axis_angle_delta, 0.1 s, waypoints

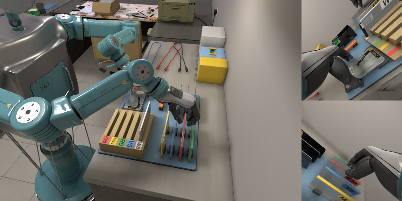R 711 -69 112, 18 2 -98, 98 10 18, 13, tips 15 33 124, 21 61 126, 4 61 125. L 478 109 38, 1 0 -100, -100 -10 -1, 83, tips 15 3 124, 21 -96 126, 4 -96 125. Base. Camera 751 -537 586, -24 72 -65, 95 31 0

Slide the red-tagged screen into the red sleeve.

right position: 0.0 0.0 0.0; rotation: 0.07 -1.00 0.01 0.1; gripper: 1.4; thumb: 0.0 0.0 0.0; index: 0.0 0.1 0.0; middle: 0.0 0.0 0.0
left position: 0.1 -0.1 -0.5; rotation: -0.78 0.62 -0.05 0.1; gripper: 8.2; thumb: 0.0 0.0 0.0; index: 0.0 0.0 0.0; middle: 0.0 0.0 0.0
base: 0.0 0.0 0.0
